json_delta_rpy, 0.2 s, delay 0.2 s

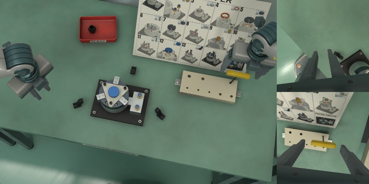R 633 -327 144, 2 4 -100, -7 -100 -4, 105. L 474 305 160, 0 0 -100, 83 -56 0, 29. Base. Camera 119 -40 1328, 32 3 -95, 13 -99 1

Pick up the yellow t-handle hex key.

{"right": {"position": {"x": 0.5, "y": 0.6, "z": -14.8}}}
